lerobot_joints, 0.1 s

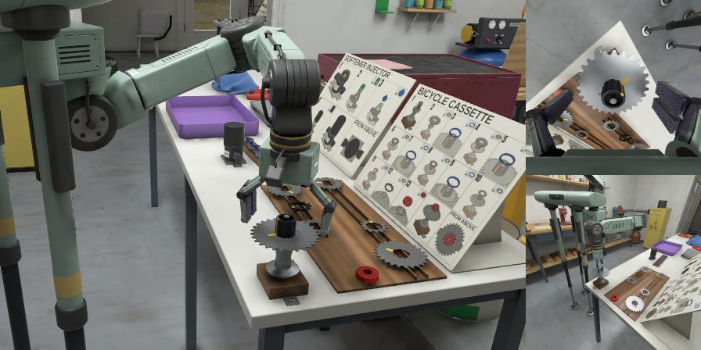R joints 13 110 83 115 -109 -93 -153, 368 -401 918, 9 5 -99, -42 91 1, 120. Torso joints 618. Base. Camera -237 -908 1322, 68 63 -37, 70 -72 5
{"j1.pos": 13.4, "j2.pos": 110.3, "j3.pos": 83.2, "j4.pos": 114.5, "j5.pos": -109.0, "j6.pos": -93.3, "j7.pos": -153.2, "grip.pos": 100, "t1.pos": 618.1, "forward.pos": 0.0, "left.pos": 0.0, "turn_left.pos": 0.0}

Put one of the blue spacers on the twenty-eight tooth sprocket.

{"j1.pos": 11.6, "j2.pos": 111.8, "j3.pos": 79.1, "j4.pos": 113.0, "j5.pos": -111.9, "j6.pos": -96.9, "j7.pos": -149.3, "grip.pos": 67, "t1.pos": 618.1, "forward.pos": 0.0, "left.pos": -0.1, "turn_left.pos": 0.0}
